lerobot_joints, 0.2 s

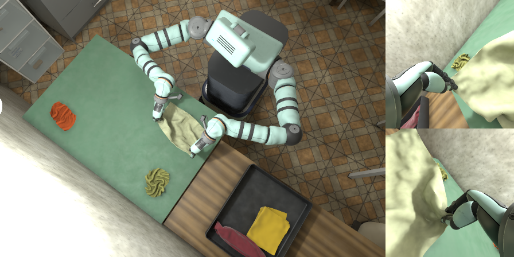R joints 91 63 -43 117 83 -101 90, 639 -138 63, 16 3 -99, 97 17 16, 0, tips 12 27 104, 17 37 103, 4 35 104. L joints 125 65 -81 106 82 -77 92, 681 93 105, 23 -4 -97, -96 16 -23, 0, tips 10 -44 102, 17 -33 102, 2 -43 106. Torso joints 39. Base. Camera 823 202 1245, -20 -15 -97, -57 82 -1
{"right_j1.pos": 91.3, "right_j2.pos": 63.4, "right_j3.pos": -43.4, "right_j4.pos": 116.6, "right_j5.pos": 83.0, "right_j6.pos": -101.4, "right_j7.pos": 89.6, "right_grip.pos": 0, "right_thumb_x.pos": 12.5, "right_thumb_y.pos": 27.3, "right_thumb_z.pos": 103.7, "right_index_x.pos": 17.4, "right_index_y.pos": 36.5, "right_index_z.pos": 103.5, "right_middle_x.pos": 3.6, "right_middle_y.pos": 35.3, "right_middle_z.pos": 103.9, "left_j1.pos": 124.9, "left_j2.pos": 64.5, "left_j3.pos": -81.2, "left_j4.pos": 106.0, "left_j5.pos": 81.8, "left_j6.pos": -77.3, "left_j7.pos": 91.8, "left_grip.pos": 0, "left_thumb_x.pos": 9.9, "left_thumb_y.pos": -44.0, "left_thumb_z.pos": 101.9, "left_index_x.pos": 16.9, "left_index_y.pos": -33.2, "left_index_z.pos": 101.8, "left_middle_x.pos": 2.2, "left_middle_y.pos": -43.5, "left_middle_z.pos": 105.8, "t1.pos": 38.7, "forward.pos": 0.0, "left.pos": 0.0, "turn_left.pos": 0.0}

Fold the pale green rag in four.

{"right_j1.pos": 91.2, "right_j2.pos": 61.9, "right_j3.pos": -43.7, "right_j4.pos": 113.4, "right_j5.pos": 81.6, "right_j6.pos": -100.2, "right_j7.pos": 87.6, "right_grip.pos": 0, "right_thumb_x.pos": 16.5, "right_thumb_y.pos": 58.6, "right_thumb_z.pos": 87.6, "right_index_x.pos": 14.2, "right_index_y.pos": 16.6, "right_index_z.pos": 90.5, "right_middle_x.pos": 4.4, "right_middle_y.pos": 27.0, "right_middle_z.pos": 97.7, "left_j1.pos": 124.1, "left_j2.pos": 62.3, "left_j3.pos": -82.3, "left_j4.pos": 101.9, "left_j5.pos": 81.0, "left_j6.pos": -75.8, "left_j7.pos": 90.5, "left_grip.pos": 0, "left_thumb_x.pos": 17.4, "left_thumb_y.pos": -70.3, "left_thumb_z.pos": 85.2, "left_index_x.pos": 14.7, "left_index_y.pos": -18.2, "left_index_z.pos": 91.9, "left_middle_x.pos": 4.5, "left_middle_y.pos": -30.8, "left_middle_z.pos": 98.5, "t1.pos": 38.1, "forward.pos": 0.0, "left.pos": -0.2, "turn_left.pos": 0.0}
